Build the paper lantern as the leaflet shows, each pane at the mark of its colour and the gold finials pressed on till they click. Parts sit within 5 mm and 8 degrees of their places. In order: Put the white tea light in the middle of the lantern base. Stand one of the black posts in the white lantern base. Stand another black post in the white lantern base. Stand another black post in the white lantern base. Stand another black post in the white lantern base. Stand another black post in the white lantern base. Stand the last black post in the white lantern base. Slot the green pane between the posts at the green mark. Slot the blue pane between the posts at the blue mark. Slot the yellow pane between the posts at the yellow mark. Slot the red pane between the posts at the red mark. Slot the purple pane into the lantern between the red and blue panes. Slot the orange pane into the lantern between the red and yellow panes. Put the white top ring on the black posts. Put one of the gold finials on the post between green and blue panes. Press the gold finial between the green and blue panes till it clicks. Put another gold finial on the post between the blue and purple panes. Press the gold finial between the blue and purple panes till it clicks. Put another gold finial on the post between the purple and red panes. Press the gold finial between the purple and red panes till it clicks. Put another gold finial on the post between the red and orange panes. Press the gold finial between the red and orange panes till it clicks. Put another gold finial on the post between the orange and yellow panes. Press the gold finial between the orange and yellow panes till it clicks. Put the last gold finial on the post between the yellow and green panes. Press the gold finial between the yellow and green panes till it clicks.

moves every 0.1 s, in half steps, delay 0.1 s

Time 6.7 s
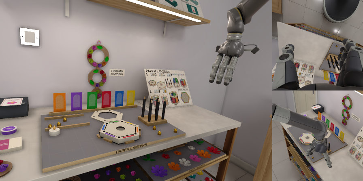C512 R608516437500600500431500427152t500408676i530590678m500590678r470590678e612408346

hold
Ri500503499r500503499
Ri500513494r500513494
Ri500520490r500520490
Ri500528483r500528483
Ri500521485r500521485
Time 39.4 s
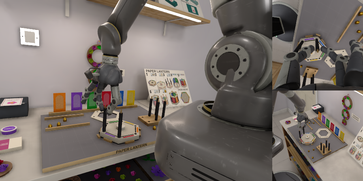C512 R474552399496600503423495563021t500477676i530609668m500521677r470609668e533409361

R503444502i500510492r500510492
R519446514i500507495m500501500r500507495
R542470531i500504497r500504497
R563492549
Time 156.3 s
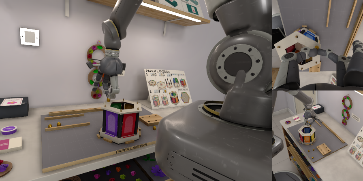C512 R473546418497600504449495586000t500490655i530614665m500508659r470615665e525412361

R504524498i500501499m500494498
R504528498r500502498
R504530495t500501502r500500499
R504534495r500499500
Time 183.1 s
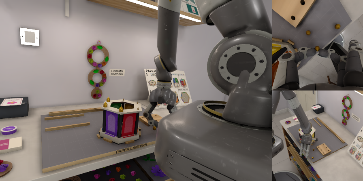C512 R533571410505600498594495467008t500483658i530608670m500514660r470601674e520416368

R476414465t500504498m500494497r500495502e572448409
R470414466500500500500e590456414
R458424467e588470430
R443438466
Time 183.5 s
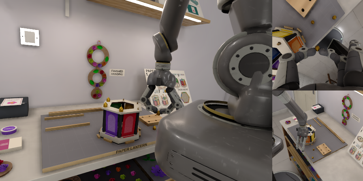C512 R527552403504600499594496467007t500483658i530608670m500514660r470595676e535405347

R427460479
R418484490
R430498501
R455502504
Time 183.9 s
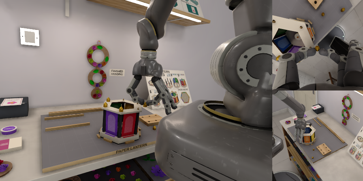C512 R511545398505600499594495467007t500483658i530608670m500513660r470595676e542403341

R479500505500500503500
R493500502
hold
hold
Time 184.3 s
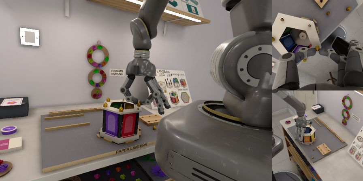C512 R507545399504600499594496467007t500483658i530608670m500513660r470595676e537404342

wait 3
R500500497
R499500494
R499500494
hold
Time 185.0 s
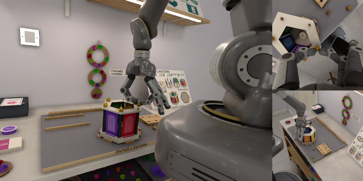C512 R506545399504600499594496467007t500483658i530608670m500513660r470595676e538404341

hold
hold
R500502500
R500504500
R500508500
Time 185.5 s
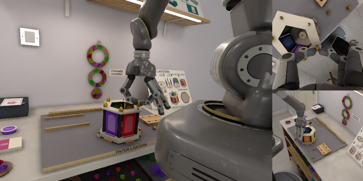C512 R506546398504600499594496467007t500483658i530608670m500513660r470595676e538404341

R500510500
R500510500
R500508500t500503498m500495498
R502506501t500501499m500498499
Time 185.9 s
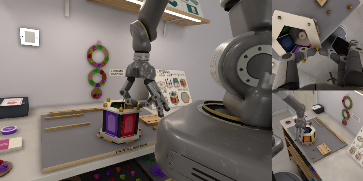C512 R506548398504600499594496467007t500483658i530608670m500513660r470595676e535404342

R502504501t500499500m500501500
R500500500t500498500m500502500
R500494500t500497500m500503500
R500490500t500498500i500502499m500503500r500504498
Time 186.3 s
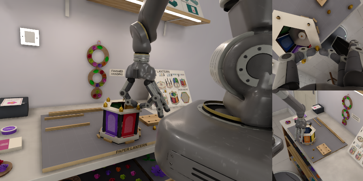C512 R506548398504600499594496467009t500482658i530608670m500515660r470595676e535404342

R500490500t500501500i500516487m500499500r500530481
R502492501t500504499i500514489m500495498r500527483
R500494503t500504500i500513489m500497500r500521485
R502494504t500505500m500495500
